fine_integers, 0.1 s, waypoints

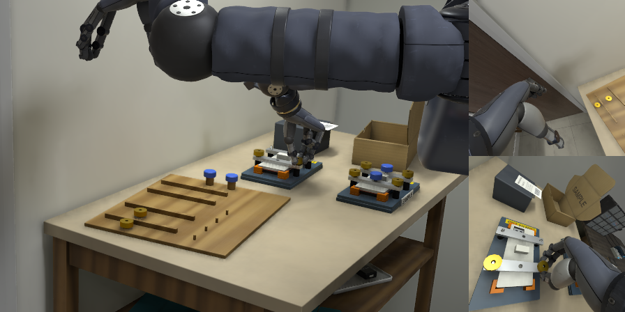R 428 -560 60, -1 0 -100, -57 -82 1, 13, tips 11 32 123, 25 62 125, 5 58 124, -10 43 56, -22 42 51. L 610 -3 358, 0 0 -100, -100 0 0, 96, tips 15 12 123, 21 -106 124, 4 -106 125, -13 -107 122, -28 -104 102. Base. Camera 72 1142 578, 28 -92 -29, -95 -30 6
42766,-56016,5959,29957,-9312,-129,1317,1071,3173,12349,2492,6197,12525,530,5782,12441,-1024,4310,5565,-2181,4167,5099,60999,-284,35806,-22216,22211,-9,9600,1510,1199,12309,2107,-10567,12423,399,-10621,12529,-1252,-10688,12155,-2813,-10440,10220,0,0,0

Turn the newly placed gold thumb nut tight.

43151,-56222,5997,29426,-10863,4,88,2976,6375,10848,1992,4246,11674,527,4777,11983,-1051,4258,5570,-2142,4164,5104,61094,-343,35733,-22219,22213,4,9600,1510,1197,12309,2107,-10567,12423,399,-10621,12529,-1252,-10688,12155,-2813,-10440,10220,2,0,5
